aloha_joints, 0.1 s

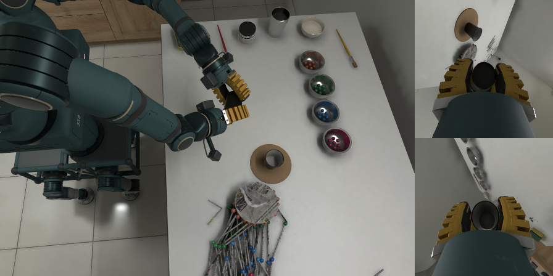R joints -1 40 -15 116 135 40 120, 637 -175 190, 79 40 -47, -56 13 -82, 48. L joints 32 101 83 99 52 -44 132, 648 -123 191, 54 -70 -47, 55 -13 82, 39. Torso joints 95. Camera 527 -518 896, 4 37 -93, 100 -9 1
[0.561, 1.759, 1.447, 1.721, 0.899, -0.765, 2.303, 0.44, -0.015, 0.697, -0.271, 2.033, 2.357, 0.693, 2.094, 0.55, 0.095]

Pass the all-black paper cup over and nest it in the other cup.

[0.560, 1.759, 1.447, 1.720, 0.900, -0.765, 2.303, 0.39, -0.014, 0.698, -0.270, 2.032, 2.356, 0.692, 2.095, 0.51, 0.095]
